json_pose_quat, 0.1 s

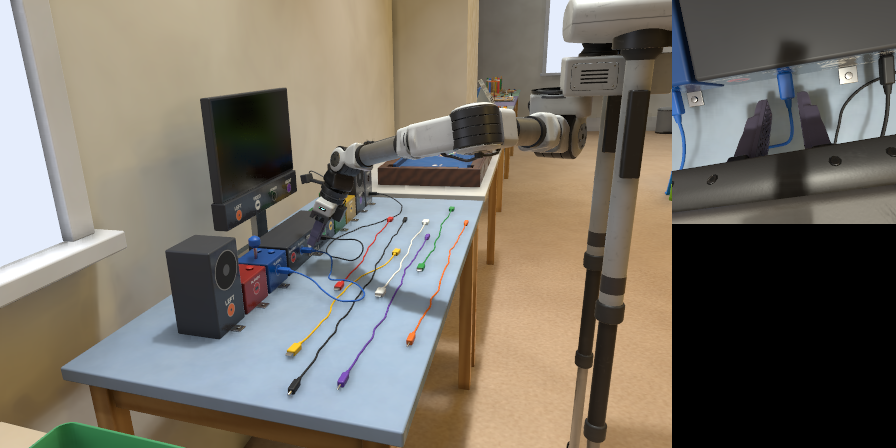R 810 173 76, 43 3 -90, 6 -100 0, 28. Base. Camera 301 1341 500, 34 -89 -29, -94 -34 -6
{"arm": {"position": [0.810, 0.173, 0.076], "rotation": [0.007, -0.975, -0.030, -0.221], "gripper": 0.028}, "base": [0.000, 0.000, 0.000]}

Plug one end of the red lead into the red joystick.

{"arm": {"position": [0.797, 0.178, 0.086], "rotation": [0.024, -0.969, -0.106, -0.220]}}
